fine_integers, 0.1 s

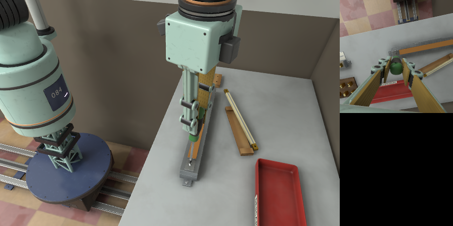R 768 -256 224, 0 0 -100, 33 94 0, 32. Camera 815 -641 600, -20 70 -68, 96 27 -1
76796,-25608,22446,5294,30961,-41,3216

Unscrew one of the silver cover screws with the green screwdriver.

76825,-25704,22446,10978,29434,-42,15
